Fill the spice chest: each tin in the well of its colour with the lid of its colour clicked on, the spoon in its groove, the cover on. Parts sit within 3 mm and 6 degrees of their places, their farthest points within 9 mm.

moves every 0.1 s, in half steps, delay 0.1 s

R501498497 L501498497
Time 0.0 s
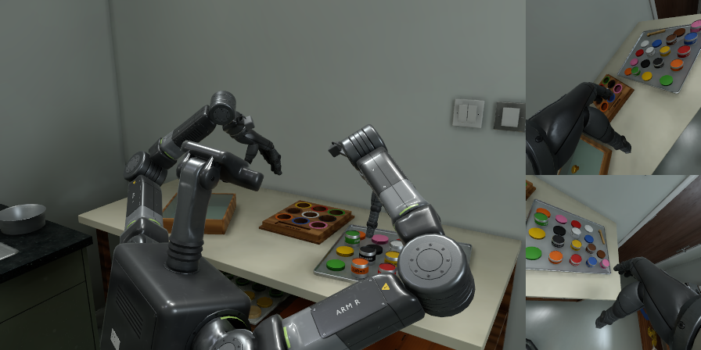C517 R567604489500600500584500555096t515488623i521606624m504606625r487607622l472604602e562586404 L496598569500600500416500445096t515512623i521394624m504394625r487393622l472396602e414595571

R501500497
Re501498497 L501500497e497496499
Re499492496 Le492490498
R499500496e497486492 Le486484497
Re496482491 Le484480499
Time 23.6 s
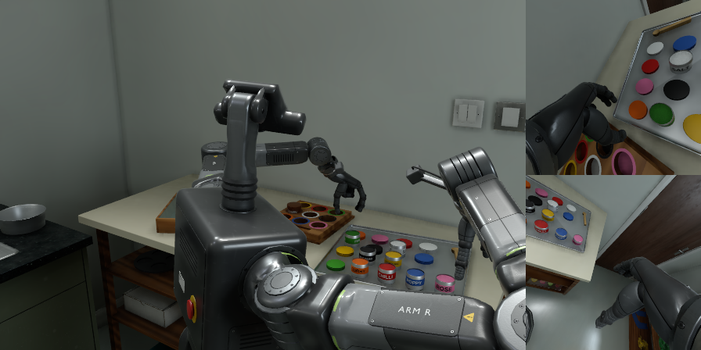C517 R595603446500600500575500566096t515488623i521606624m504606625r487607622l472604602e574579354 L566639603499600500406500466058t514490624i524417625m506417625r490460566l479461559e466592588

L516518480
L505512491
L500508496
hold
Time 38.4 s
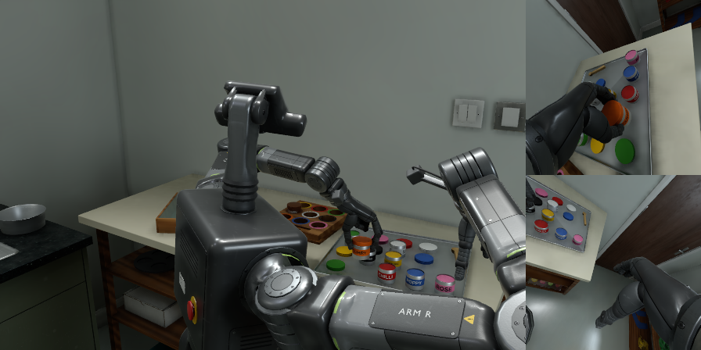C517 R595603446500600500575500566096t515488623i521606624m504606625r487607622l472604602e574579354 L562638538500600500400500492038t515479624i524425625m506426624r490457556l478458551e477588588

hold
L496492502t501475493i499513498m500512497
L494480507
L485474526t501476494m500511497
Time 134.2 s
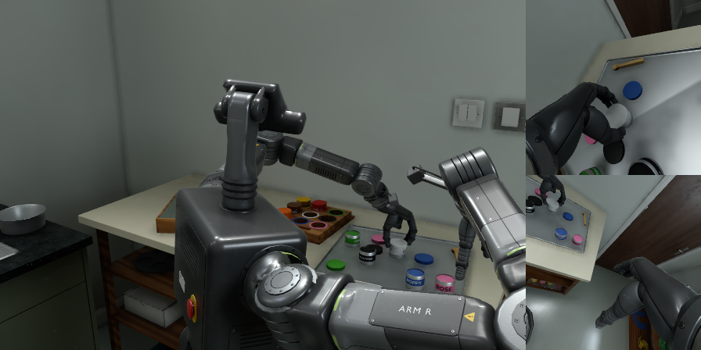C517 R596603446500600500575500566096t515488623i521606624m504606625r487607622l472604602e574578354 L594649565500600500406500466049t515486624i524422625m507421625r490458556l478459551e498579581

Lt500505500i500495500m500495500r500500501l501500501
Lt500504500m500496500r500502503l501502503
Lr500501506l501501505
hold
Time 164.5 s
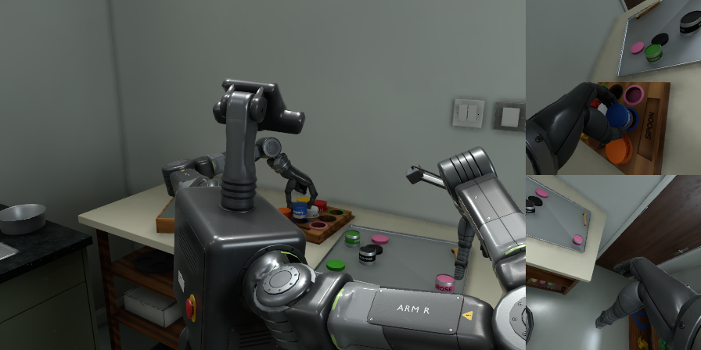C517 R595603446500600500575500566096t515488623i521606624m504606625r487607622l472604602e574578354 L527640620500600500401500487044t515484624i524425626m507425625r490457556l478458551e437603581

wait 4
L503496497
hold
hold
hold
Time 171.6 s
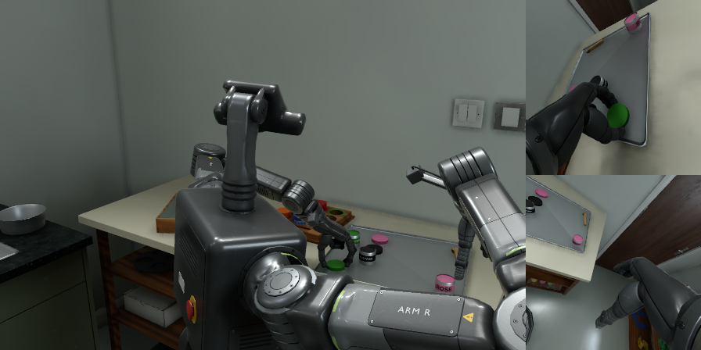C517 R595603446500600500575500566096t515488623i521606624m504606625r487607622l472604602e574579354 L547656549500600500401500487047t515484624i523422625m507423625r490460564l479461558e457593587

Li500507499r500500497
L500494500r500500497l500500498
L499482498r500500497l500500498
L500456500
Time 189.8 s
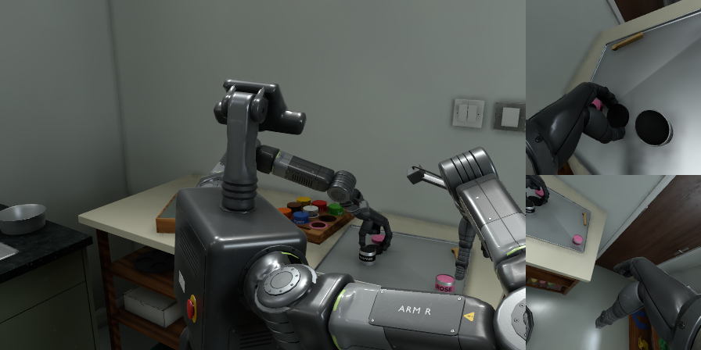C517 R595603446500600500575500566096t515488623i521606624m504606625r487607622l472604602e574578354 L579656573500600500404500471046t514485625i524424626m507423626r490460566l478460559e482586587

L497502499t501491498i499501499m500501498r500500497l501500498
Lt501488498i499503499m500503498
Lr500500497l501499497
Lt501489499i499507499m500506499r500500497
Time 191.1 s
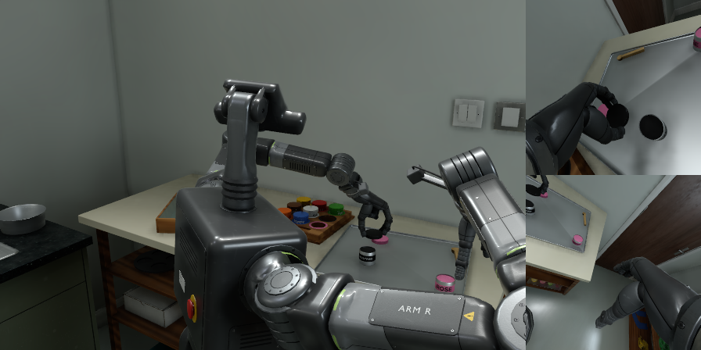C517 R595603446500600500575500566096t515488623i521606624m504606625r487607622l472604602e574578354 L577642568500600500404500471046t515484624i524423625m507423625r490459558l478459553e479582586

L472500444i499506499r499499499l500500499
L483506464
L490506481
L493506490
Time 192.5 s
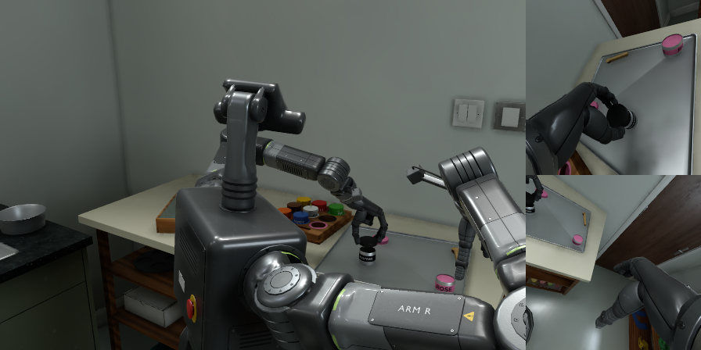C517 R595603446500600500575500566096t515488623i521606624m504606625r487607622l472604602e574578354 L570642555500600500404500471046t515484624i524423625m507423625r490458556l478458551e478581586

L499528498
L499524498
L498520501
L497516499
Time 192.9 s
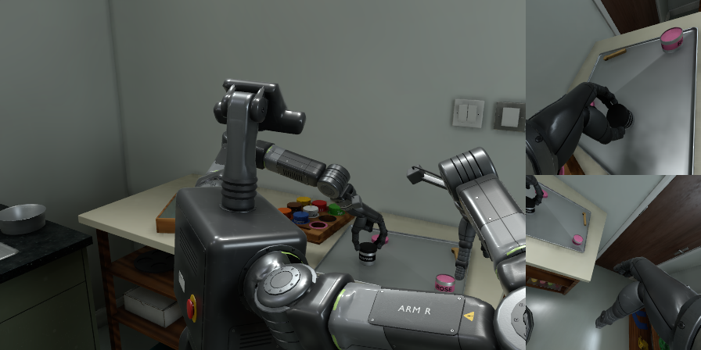C517 R595603446500600500575500566096t515488623i521606624m504606625r487607622l472604602e574578354 L571647555500600500404500471046t515484624i524423625m507423625r490458556l478458551e479583586

hold
L499502498
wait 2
Lt500491499i500504500m500504500
Lt500497500i500501500m500501500
Lt500501500i500499500m500499500
Lt500501500i500499500m500499500
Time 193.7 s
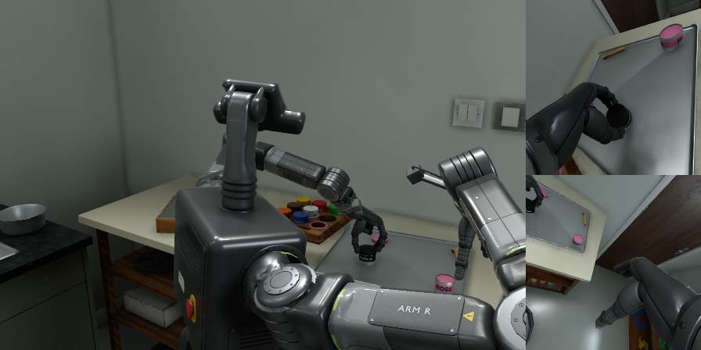C517 R595603446500600500575500566096t515488623i521606624m504606625r487607622l472604602e574578354 L570649555500600500404500471046t515484624i524423625m507423625r490458556l478458551e479584587

Lt500502500i500498500m500498500
Lt500502500i500498500m500497500
Lt500505500i500496500m500495500r500501501l500501501
Lt501504500i500496500r501503503l500500503
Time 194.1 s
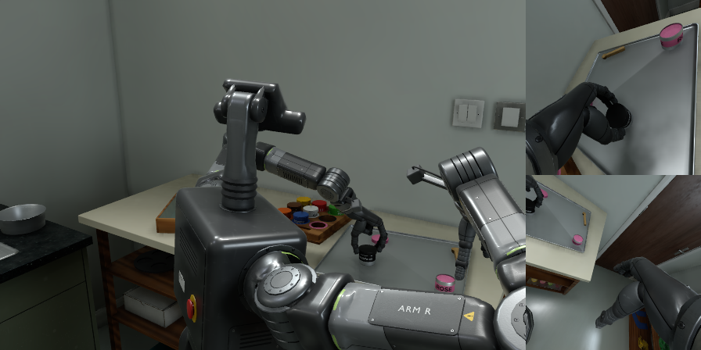C517 R595603446500600500575500566096t515488623i521606624m504606625r487607622l472604602e574578354 L570649555500600500404500471050t514487624i524421625m507421625r490458556l478458551e479584587

Lt501502500r500502506l500501504
Lr500501505l501502506
L498494501
L497482499r500500502l501500502
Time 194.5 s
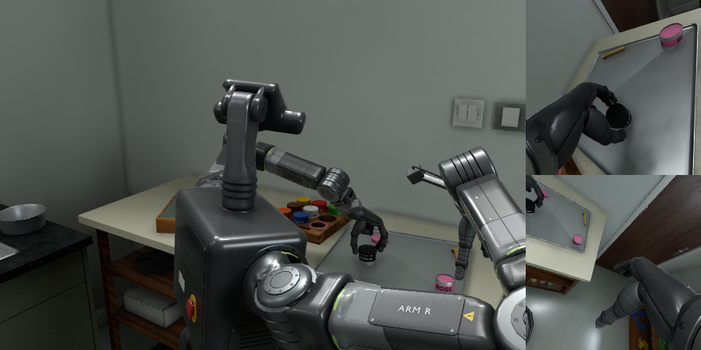C517 R595603446500600500575500566096t515488623i521606624m504606625r487607622l472604602e574578354 L570649555500600500404500471057t515490624i524417625m507417625r490460561l478459555e479584587

L493468494r500500502l500500502
L476462489498500510500r500500502e487482499
L459464485496500517500r500500502e484480498
L457474486495500519500r500500502l501500501e488480497
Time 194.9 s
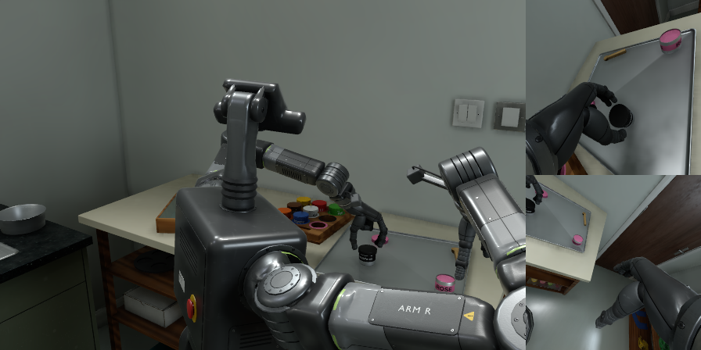C517 R596603446500600500575500566096t515488623i521606624m504606625r487607622l472604602e574578354 L569644555498600499404498471057t515490624i524417625m507417625r490460564l478460559e478582586

L465488489495500515500
L480502493498500510500
L492512497
L497518499l500501500
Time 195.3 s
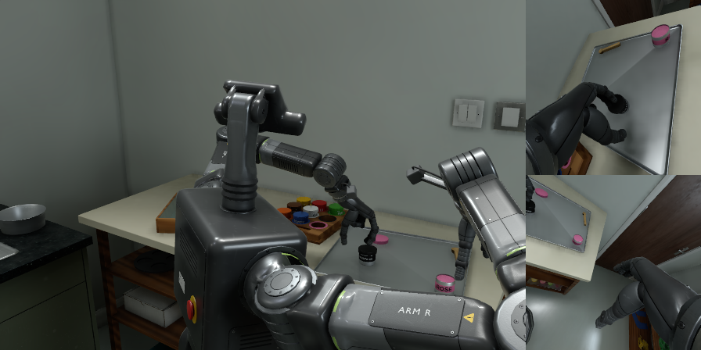C517 R595603446500600500575500566096t515488623i521606624m504606625r487607622l472604602e574579354 L562641552489599497405488472057t515490624i524417625m507417625r490460566l479460560e476580586

L497520499
L497520499
L497520499
L495526498
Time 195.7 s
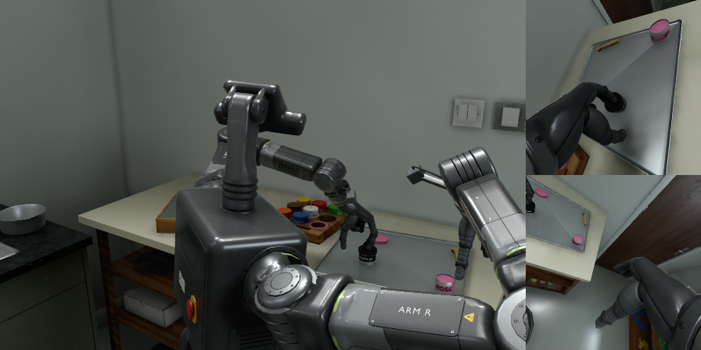C517 R595603446500600500575500566096t515488623i521606624m504606625r487607622l472604602e574579354 L562645552488599497405488471057t515490624i524418625m507418625r490460566l479461560e476581586

L495530498i500498501m500498501
L494530500
L494526500i500497501m500497501
L494518500i500496501m500496502
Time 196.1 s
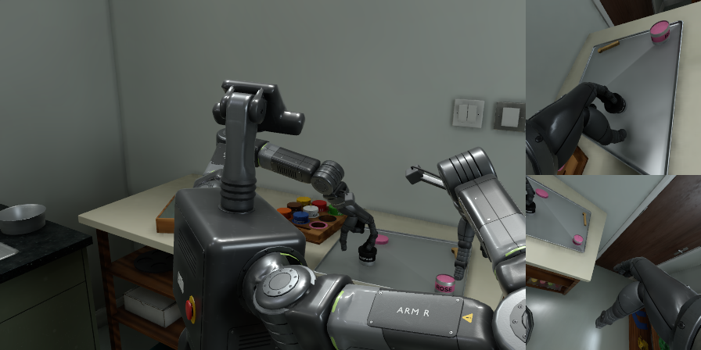C517 R595603445500600500575500566096t515488623i521606624m504606625r487607622l472604602e574579354 L562645552491600498405491471055t515490624i523419625m506419624r490460566l479461560e476582587

L496508500i500495501m500495502
L498496501
L500482500i501496501m501496501
L501474502
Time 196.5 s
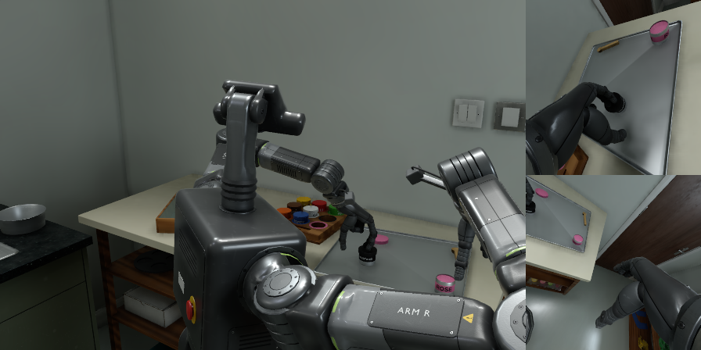C517 R595603446500600500575500566096t515488623i521606624m504606625r487607622l472604602e574579354 L561645552490599497405489471058t515490624i523417626m506417626r490460566l479461560e476582587

L503470501i500501500m501500500
L507480501501500497500i500503499m500502499
L519490503502500490500
L529498507503500486500e508498499
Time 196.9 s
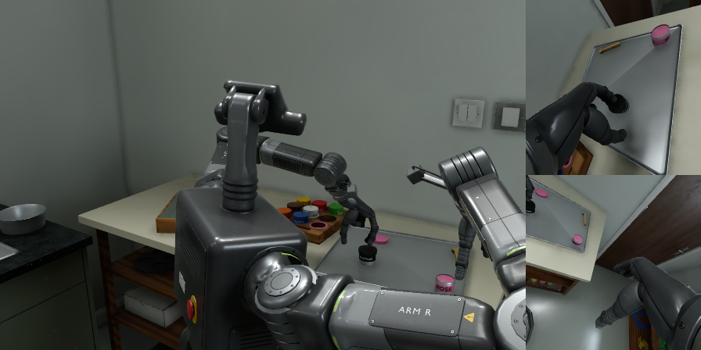C517 R595603446500600500575500566096t515488623i521606624m504606625r487607622l472604602e574579354 L562641552488599497405488471059t515490624i524416626m507415626r490460566l479461560e476581586

L533500510505500485500m500501500e510494498
L527498508503500488500e506496500
L517500504503500492500
L510498502502500495500
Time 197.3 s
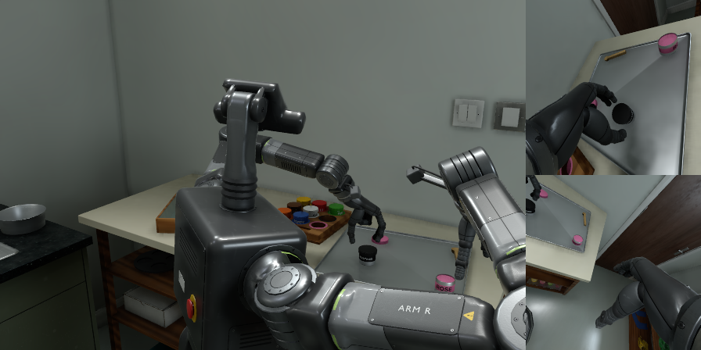C517 R595603446500600500575500566096t515488623i521606624m504606625r487607622l472604602e574578354 L568640554496600499404496471058t515490624i524417625m507416625r490460566l479461560e477580586

hold
hold
hold
L503508503
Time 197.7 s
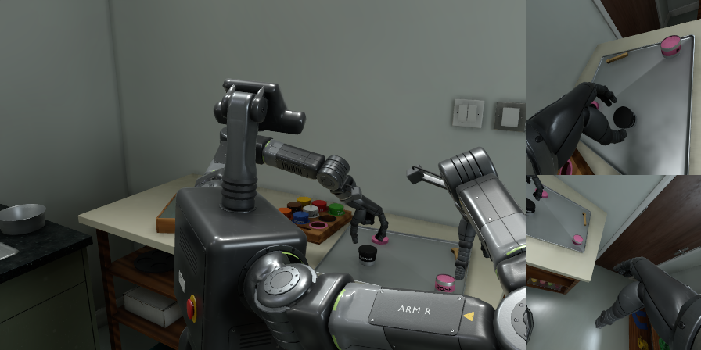C517 R595603446500600500575500566096t515488623i521606624m504606625r487607622l472604602e574578354 L570640555499600500404500471058t515490624i524417625m507417625r490460566l479461560e478580586

L507520506
L506530504
L503532501
L500530500
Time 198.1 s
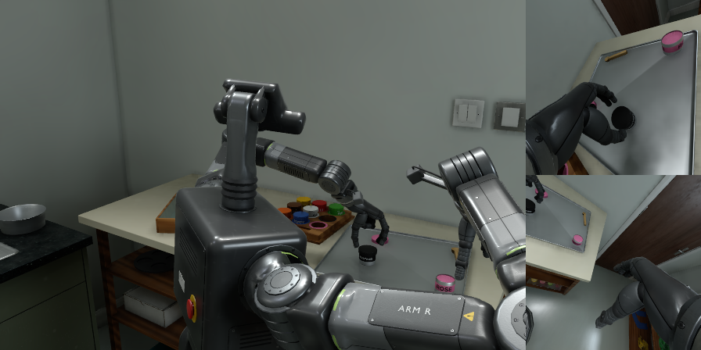C517 R595603446500600500575500566096t515488623i521606624m504606625r487607622l472604602e574578354 L571645556499600500404499471058t515490624i524417625m507417625r490460566l479461560e479581586

L497526499t500497500i500503500m500503500
L497514499t500495500i500505500m500505500
L497506499i500505500m500505500
L500500500499500498500t500495500i500505500m500505500
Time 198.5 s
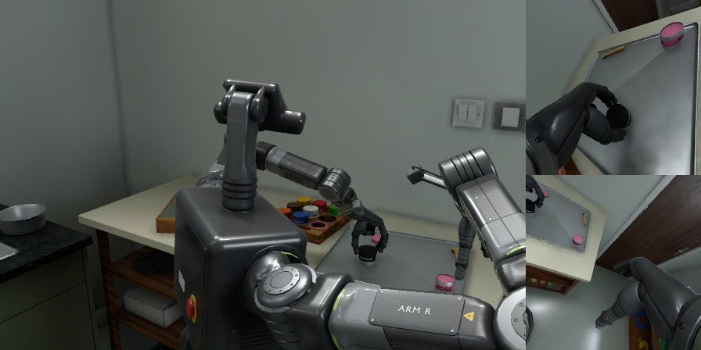C517 R595603446500600500575500566096t515488623i521606624m504606625r487607622l472604602e574578354 L571649556499600500404499471051t515487624i524420625m507420625r490460566l479461560e480583586

Lt500496500i500505500m500505500
Lt500501500i500501500m500505500
Lt500497500i500501500m500502500
Lt500487498i499505499m500504498r500499498l500499498
Lt501478496i499509498m499508497r500500497l501500497
Lt501477496i499510499m499509497l501499497
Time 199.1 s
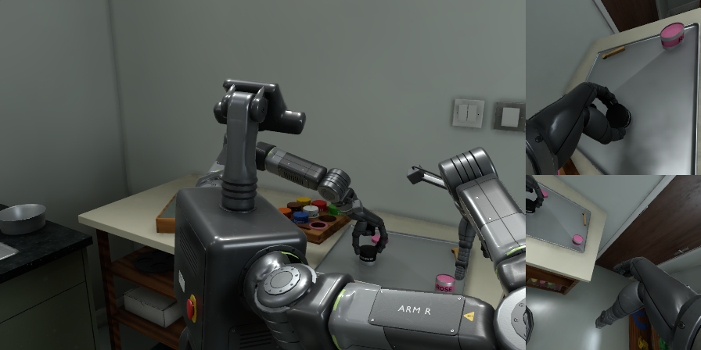C517 R595603446500600500575500566096t515488623i521606624m504606625r487607622l472604602e574578354 L571650556500600500404500471046t515485624i524423625m507424625r490460565l478461559e480584586

L497496499t502478496i499512498m500511497r500500497l501499497
L497484499r500500497
L499468498l500500498
L499454498r500500497l500500498
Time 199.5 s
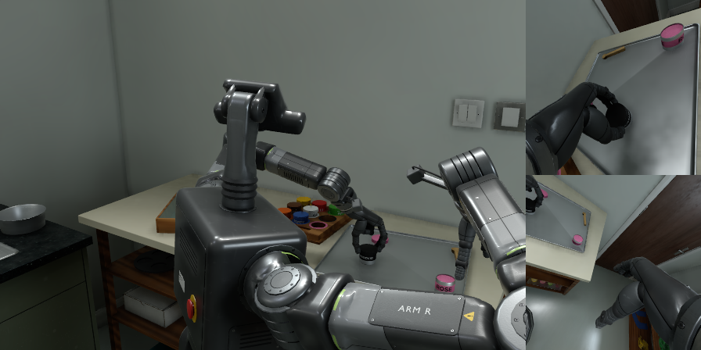C517 R596603446500600500575500566096t515488623i521606624m504606625r487607622l472604602e574578354 L571648556500600500404500471044t515484624i524424625m507424625r490460561l479460555e479584586

L499448498
L497456499r500499497l500499498e494478496
L499470498e497482497
L499482498e499492498
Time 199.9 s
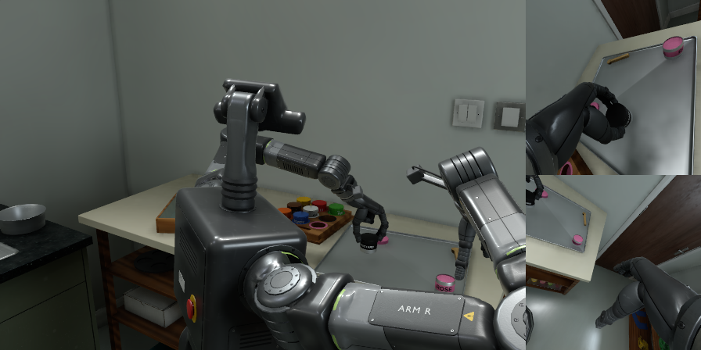C517 R595603446500600500575500566096t515488623i521606624m504606625r487607622l472604602e574578354 L571640556500600500404500471044t515484624i524424625m507424625r490459558l478459553e478581586

L500490500r500499499l500499498
L498494501
hold
Lr500499499
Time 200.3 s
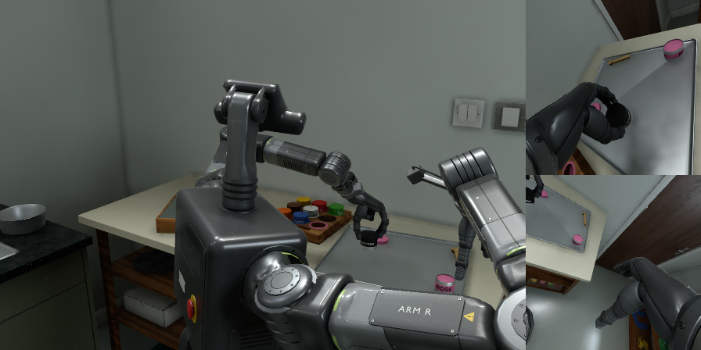C517 R596603446500600500575500566096t515488623i521606624m504606625r487607622l472604602e574578354 L571638556500600500404500471044t515484624i524424625m507424625r490458557l478458551e478580586

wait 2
L496486502t502475495i498513498m499512497r499499499
L494476511t502474494i498514498m499513497
L487476540500502500500
L478484570500504500500
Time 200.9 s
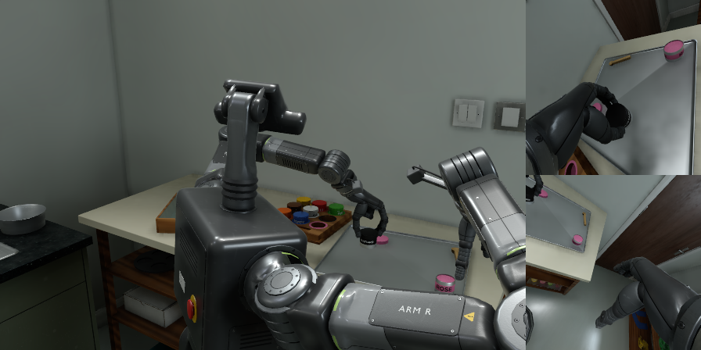C517 R596603446500600500575500566096t515488623i521606624m504606625r487607622l472604602e574578354 L571636556500600500404500472044t515484624i524424625m506425625r490457556l478458551e477579586

L471492595500506500500
L468496605500508500500
L466498610500508500500e442526501
L466498610500508500500e452520499
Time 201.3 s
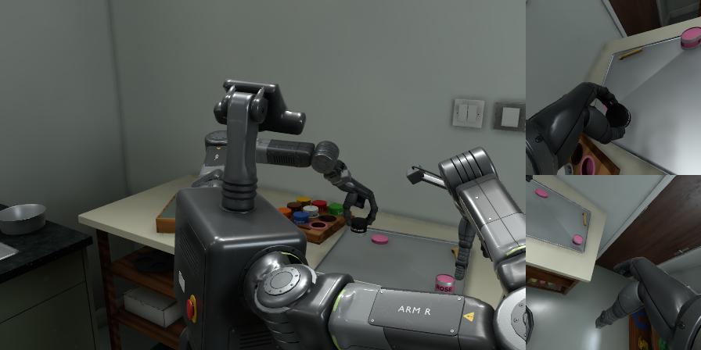C517 R595603446500600500575500566096t515488623i521606624m504606625r487607622l472604602e574578354 L566634573500600500403500475044t515484624i523424626m506425625r490457556l478458551e466585587

L465496608502508499500
L467496607502508499500
L467496607502506499500
L467498607500506500500
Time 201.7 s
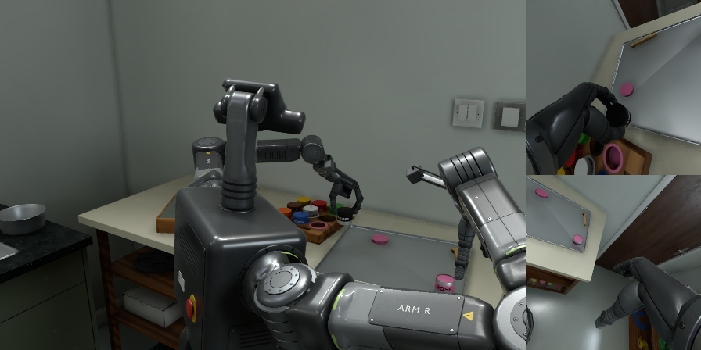C517 R595603446500600500575500566096t515488623i521606624m504606625r487607622l472604602e574578354 L559634595500600500402500480044t515484624i523424626m506425625r490457556l478458551e457589587

L466500605501508502500
L470504599502510499500
L476512577
L484518555
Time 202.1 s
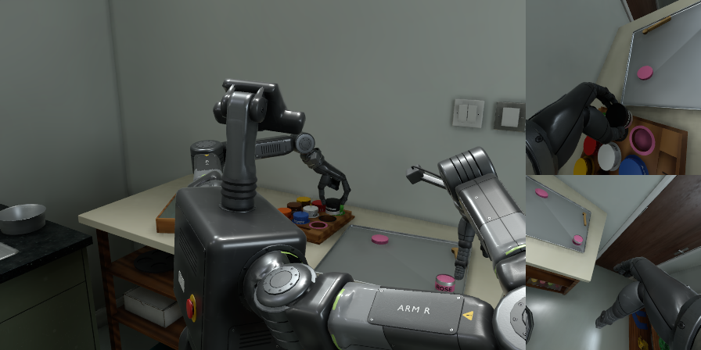C517 R595603446500600500575500566096t515488623i521606624m504606625r487607622l472604602e574578354 L553635614500600499401500484044t515484624i523424626m506425625r490457556l478458551e457591587

L490518528e509498501
L495516513e506496500
L498510501
L499508498
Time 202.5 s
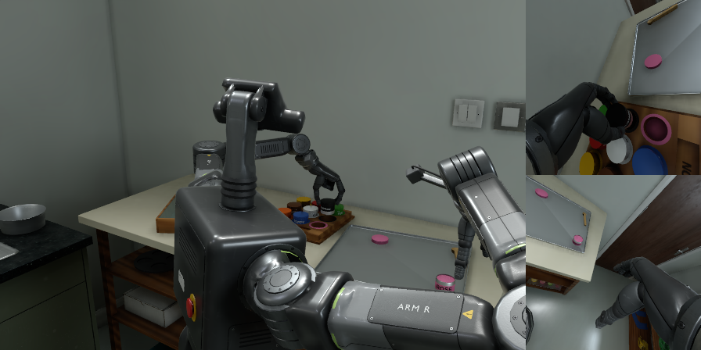C517 R595603446500600500575500566096t515488623i521606624m504606625r487607622l472604602e574578354 L551639624500600500401500486044t515484624i523424626m506425625r490457556l478458551e458591587

hold
hold
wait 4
L500496496
hold
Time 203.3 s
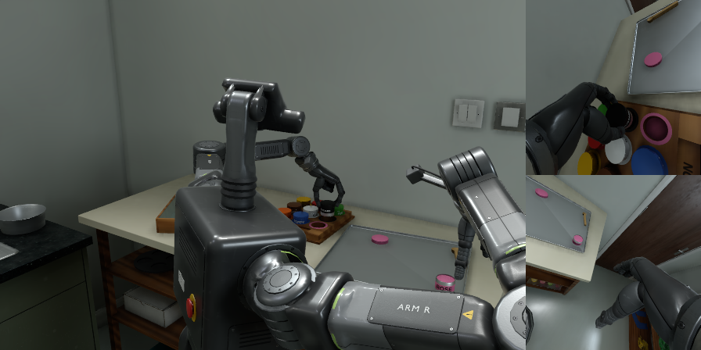C517 R595603446500600500575500566096t515488623i521606624m504606625r487607622l472604602e574578354 L550640624500600500401500486044t515483624i523424626m506425625r490457556l478458551e458591587

hold
hold
L498504496
L500512496
L500518496
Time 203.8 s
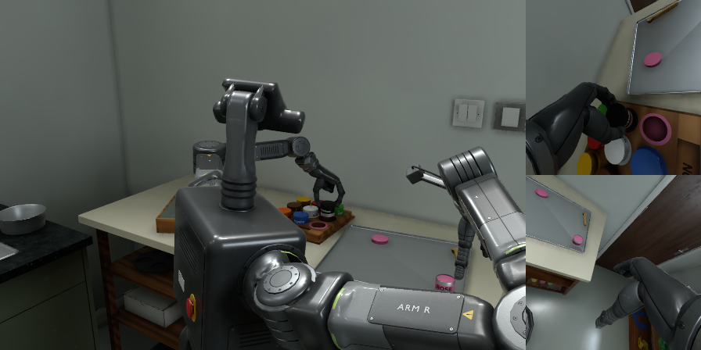C517 R595603446500600500575500566096t515488623i521606624m504606625r487607622l472604602e574578354 L551641624500600500401501486044t515484624i523424626m506425625r490457556l478458551e458591587

L501518497
L499518498t501474494i499514497
L499518498
L499518498
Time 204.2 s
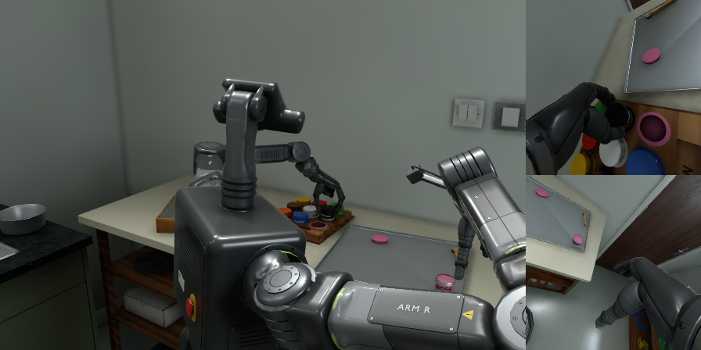C517 R595603446500600500575500566096t515488623i521606624m504606625r487607622l472604602e574578354 L551645624500600500401500486044t515484624i524424625m506425625r490457556l478458551e458592587

L499516498
L501508497
hold
hold
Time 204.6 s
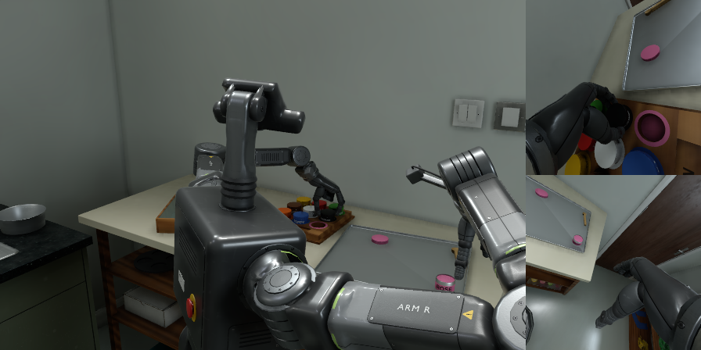C517 R595603446500600500575500566096t515488623i521606624m504606625r487607622l472604602e574578354 L551648624500600500401500486044t514484624i524424625m506425625r490457556l478458551e458592587

L498496496
hold
Lt501487498i499507499m500506499
Lt501500500i500501500m500501500
L499494498t500501500i500499500m500499500
L499492498t500501500i500498500m500498500
L499484498t500501500i500498500m500498500
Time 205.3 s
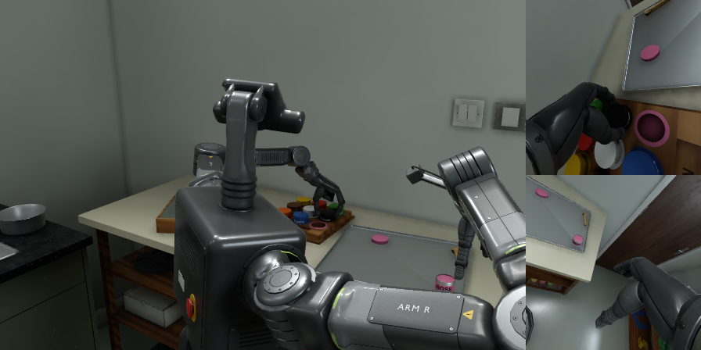C517 R595603446500600500575500566096t515488623i521606624m504606625r487607622l472604602e574578354 L551648624500600500401500486047t514486624i524423626m506424626r490457556l478458551e458592587

L500472496t500502500i500497500m500497500
L512458486t500505500i500494500m500494500r500501504l500501503
L531446470t501504500i500495500
L554452449t501502500i500497500r500502507l501502506
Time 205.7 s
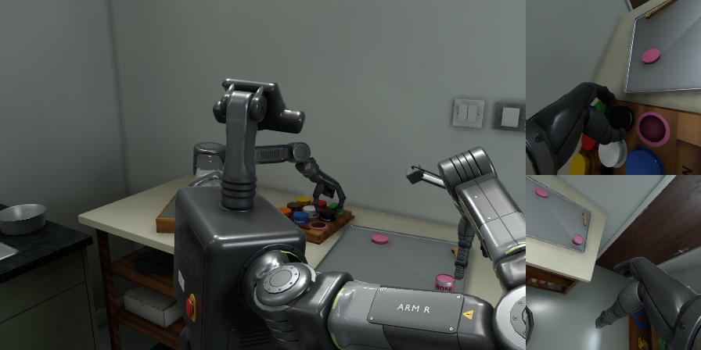C517 R595603446500600500575500566096t515488623i521606624m504606625r487607622l472604602e574578354 L551644623501600500401501486053t514488624i524420626m506420626r490457556l478458551e458592587

L574472430l501501504e548470499
L586490420r500500504l500500503
L587496418r500500502l500500502
L587498418r500500502
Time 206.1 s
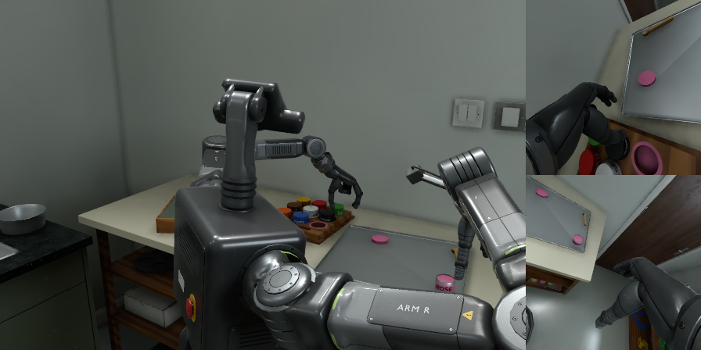C517 R595603446500600500575500566096t515488623i521606624m504606625r487607622l472604602e574578354 L565638611500600500401500486058t515490624i524417626m506416626r490459563l478460557e466587587

L585500419500500500500
L577506426r500500502l501500501e573476489
L560510442r500501501
L538514462
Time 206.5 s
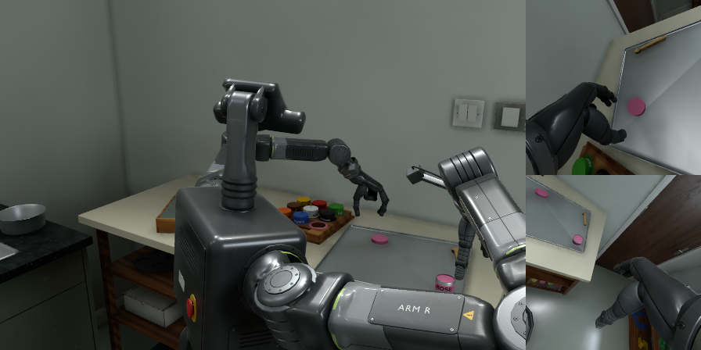C517 R595603446500600500575500566096t515488623i521606624m504606625r487607622l472604602e574578354 L580638598500600500401500487058t515490624i524417626m506416626r490459565l478460558e480582586

L521512478l500501501
L508512488
L502510495
hold
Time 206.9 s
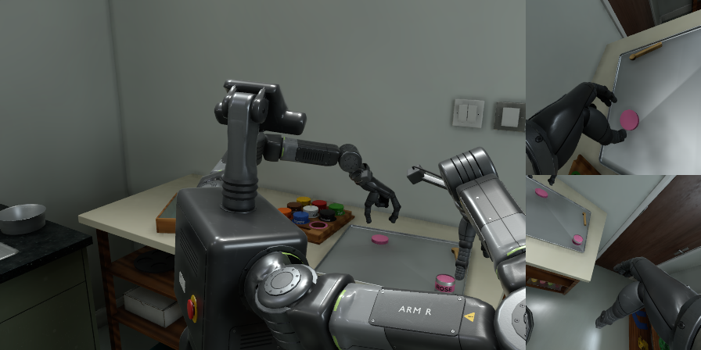C517 R595603446500600500575500566096t515488623i521606624m504606625r487607622l472604602e574578354 L587642591500600500401500486058t515490624i524417626m506416626r490460566l478461559e486581585

L499500498
L499498498
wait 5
L498498501
hold
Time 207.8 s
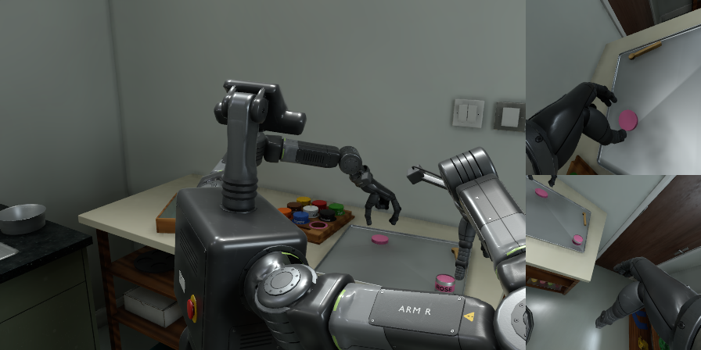C517 R595603446500600500575500566096t515488623i521606624m504606625r487607622l472604602e574578354 L587643590500600500401500487058t515490624i524417626m506416626r490460566l478461560e486582585

hold
L497498499
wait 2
L499512498
L499530498
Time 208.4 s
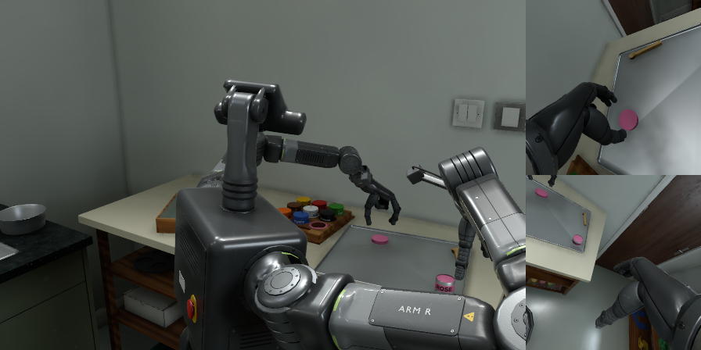C517 R595603446500600500575500566096t515488623i521606624m504606625r487607622l472604602e574578354 L587643591500600500401500486058t515490624i524417626m506416626r490460566l478461560e486582585

L497552499
L497560499
L497552499e509516501
L499532498t500497500i500503500m500503500e508504499
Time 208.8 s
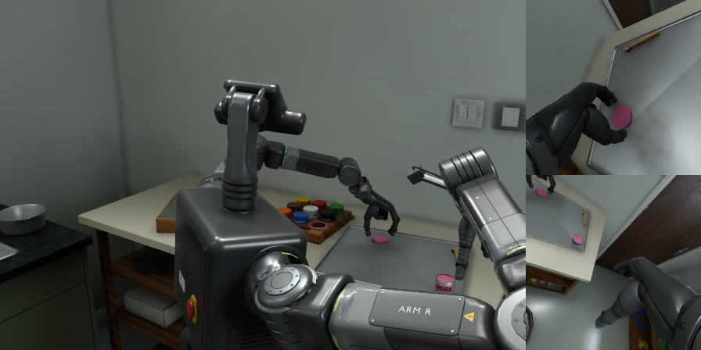C517 R596603446500600500575500566096t515488623i521606624m504606625r487607622l472604602e574578354 L587652591500600500401500486058t515490624i524417626m506416626r490460566l478461560e487585585

L499512498t500491500i500508500m500509500
L498504496t500488500i500512500m500512500
Lt500499500i500501500m500501500
Lt500496499i499501499m500500499l501500499
